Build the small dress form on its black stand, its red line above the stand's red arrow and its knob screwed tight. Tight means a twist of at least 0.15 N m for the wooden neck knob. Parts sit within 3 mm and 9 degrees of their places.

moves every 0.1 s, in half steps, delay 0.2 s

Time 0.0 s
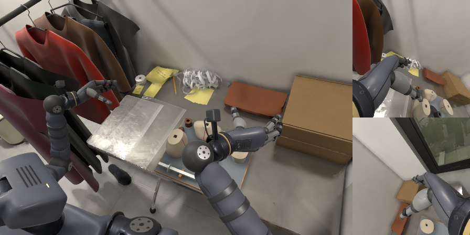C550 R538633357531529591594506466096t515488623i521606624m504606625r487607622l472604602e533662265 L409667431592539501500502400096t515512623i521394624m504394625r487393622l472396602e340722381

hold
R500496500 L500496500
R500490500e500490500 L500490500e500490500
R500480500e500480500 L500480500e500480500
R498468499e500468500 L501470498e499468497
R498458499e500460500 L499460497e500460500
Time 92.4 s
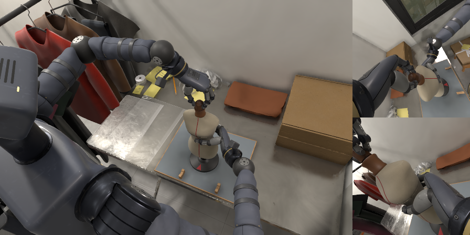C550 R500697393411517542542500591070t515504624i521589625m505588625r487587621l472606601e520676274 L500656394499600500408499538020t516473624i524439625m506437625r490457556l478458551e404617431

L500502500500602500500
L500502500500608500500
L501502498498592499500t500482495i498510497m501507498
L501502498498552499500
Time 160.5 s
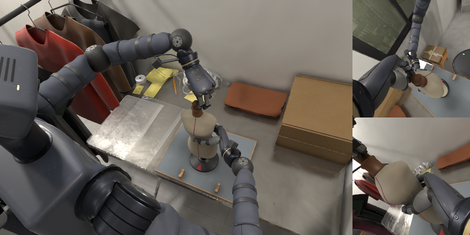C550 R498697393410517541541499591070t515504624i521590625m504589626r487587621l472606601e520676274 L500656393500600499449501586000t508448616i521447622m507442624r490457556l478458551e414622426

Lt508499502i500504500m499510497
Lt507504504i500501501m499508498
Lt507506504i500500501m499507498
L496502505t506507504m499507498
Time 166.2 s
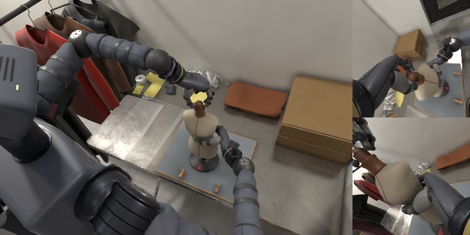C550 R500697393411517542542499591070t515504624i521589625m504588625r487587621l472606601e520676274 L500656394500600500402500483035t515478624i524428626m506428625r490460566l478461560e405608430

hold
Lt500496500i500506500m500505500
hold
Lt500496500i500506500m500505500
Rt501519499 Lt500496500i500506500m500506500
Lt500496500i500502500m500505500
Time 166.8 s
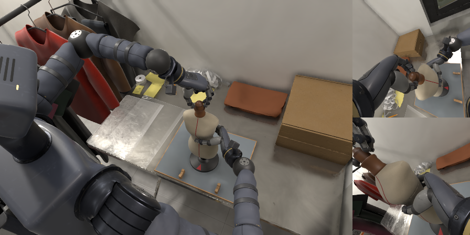C550 R500697393411517542542499591070t515504624i521589625m504588625r487587621l472606601e520676274 L500656394500600500401500483026t515474624i524433626m506433625r490460566l478461560e405608430

Lt500501500m500506500
Lt500490498i499507498m500504498r500500499l501500499
Lt502476492i498514496m499510495r500500497l501500497
Lt502472490i498515495m499511494
Lt502472490i498515495m499512495r500500497
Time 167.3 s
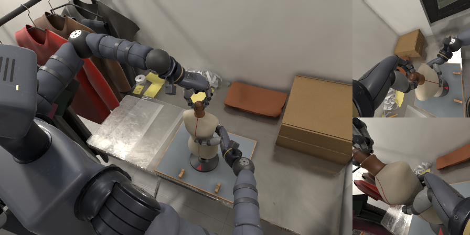C550 R499697393411517542542499591070t514504624i521589625m504588625r487586621l472606601e520676274 L500656394500600500402500483022t515474624i524436626m507437626r490460566l479461559e405608430

L498498499500502500500i498516495r500500497l501500497
L498500499500510500500m500512495
L500500500500522500500t503472490r500500497
L500500500500546500500t503470488i496518494m500514494r500500497l500500498
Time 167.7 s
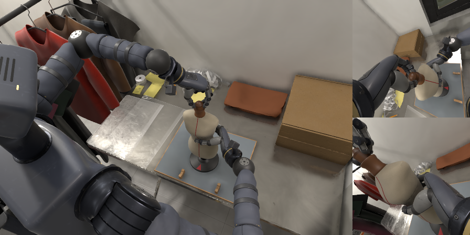C550 R500697393411517542542499591070t514504624i521589625m504588625r487586621l472606601e520676274 L500657394500600500401500486019t515471624i525436626m506437625r490460562l479461555e404609430

L500500500500558500500t502467486i496520493m500516493l500500498
L500500500500538500500t500465484i496522491m500516492r500499497l500499498
L498500499500514500500t497465484l500499498
Lt495466484m500514493
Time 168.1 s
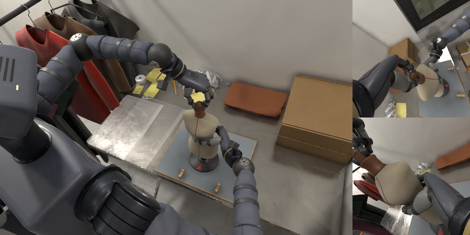C550 R500697393411517542543499590070t514503624i521588625m504588625r487586621l472606601e520676273 L500657394500600500401500516018t522470624i525436626m505439625r490460559l479461553e403613431

Lr499499499l500499499
L499500497499504502500
L498500499499524502500t494466485l500499499
L499500497499544502500t493466485r500499499
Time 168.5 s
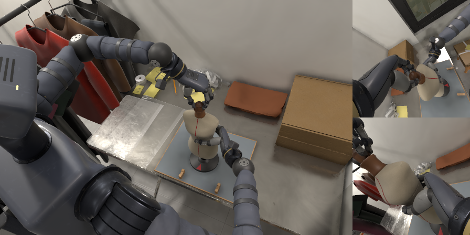C550 R500697393411517542543499590070t514503624i521588625m504587625r487586621l472606601e520676273 L500657394500600500402500518017t522470624i526436626m505439625r490459557l479459551e403613431

L498498499497538501500
Rt503520500m500495500r501497500 L499498497t491466484r500498499
L499498497
Lt488466484m501512494
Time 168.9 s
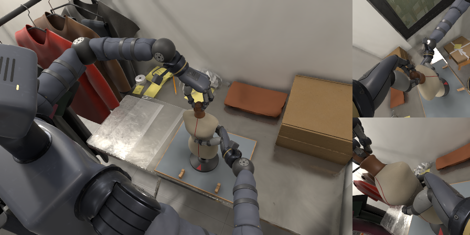C550 R500697393411517543543499590070t514503624i521588625m504587625r487586621l472606601e520676273 L500657394500600500408500538016t524470624i526436626m505441624r490458556l478459551e403616431

Lt492472489i495518494m500510496
L499498497500500500500t495489497i498507498m500504498
L499498497501496503500t500501500i500499500m500499500
L498498499501486503500t500502500i501498500m501498500
L498496499500474500500t500503500i501497500m500496500e496478501
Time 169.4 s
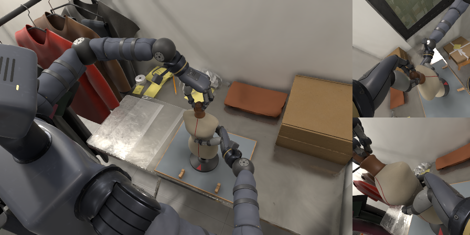C550 R500697393411517543543499590070t514502624i521588625m504587625r487585621l472606601e520676273 L500657394501600500407501537017t524470624i525435626m504441624r490457556l478459551e403616431

L498498499500450500500t500503500i500497500m500495500
L498498499499430502500t496507500i499494499m501490500r500502504l501502502e508488496
L501498498500442500500t493506500i498496499m501490500r500501504l500502505
L501498498501472498500m502493501r500501504
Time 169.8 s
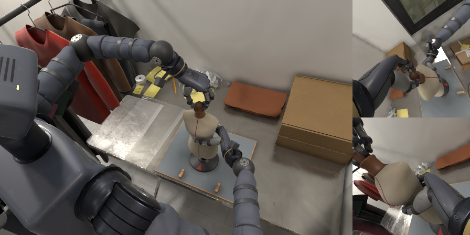C550 R500697393411517542543499591070t514503624i521588625m504587625r487586621l472606601e520676274 L499657394499600500401499511025t524474624i526431626m504436624r490457556l478459551e403612431

L500500500t495501500m501498501r500503504
Lt497500500r500503504l500499503
Lr500502504l500499503
Lr500500502
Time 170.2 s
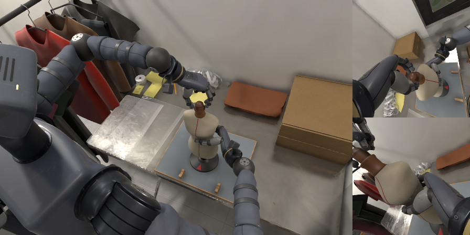C550 R500697393411517542542499591070t514503624i521588625m504587625r487586621l472606601e520676274 L500656394500600500400500491036t517479624i524428625m506427625r490460562l478461556e404612431

Lr500500502
Lt499496500i500504500m500505500r500499502l501501502
L499500497
Li500504500m500505500
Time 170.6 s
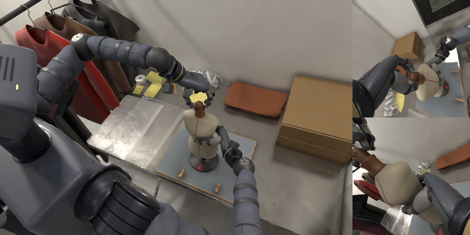C550 R500697393411517542542499591070t514503624i521588625m504587625r487586621l472606601e520676274 L500656394500600500400500491034t516478624i524428625m506429625r490461565l478460559e404612431

Lt500497500i500504500m500505500
L499500497500504500500t500497500i500504500m500505500
L501500498500510500500t500497500i500504500m500505500
L500500500500526500500t500501500i500505500m500500499
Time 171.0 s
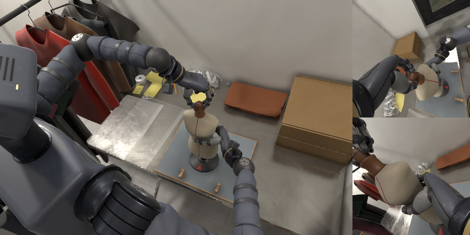C550 R500697393411517542542499591070t514503624i521588625m504587625r487586621l472606601e520676274 L499656394500600500400500492025t515474624i524434625m506435626r490460566l479461560e404612431

L498502499500552500500t501489497i499505498m500506497r500500499l500500499
L498502499500556500500t502474491i498511496m500512494r500500497l500500497
L499498502500532500500t503466487i497514495m499516493l501500497
L500498500t501475491i498510497m499512495r500500497
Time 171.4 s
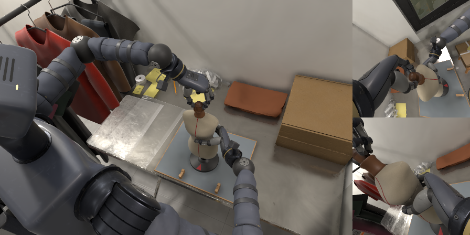C550 R500697393411517542542499591070t514503624i521588625m504587625r487586621l472606601e520676274 L499657394500600500402500522021t516472624i524436625m506437625r490460565l479461559e403616431

Lt500473490i498512496m499514494r500500497l501499497
Lt500474491
Lt499477492i499511496m500512495r500500497
Lr500500497l500500498
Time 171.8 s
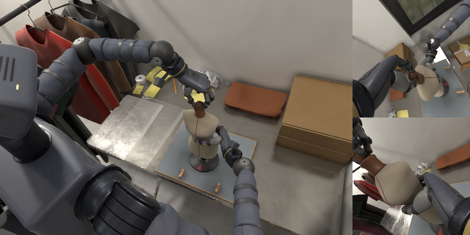C550 R500697393411517542542499591070t515503624i521588625m504587625r487586621l472606601e520676274 L500657393500600500403500526019t517471624i523436625m505437625r490460561l479460555e403616431

L497498501l500500498
Lt499474490i498512496m500514494r500499497l500500498
Lt500470487i498514495m500516493l500499498
Lt500467485i497516494m500517492
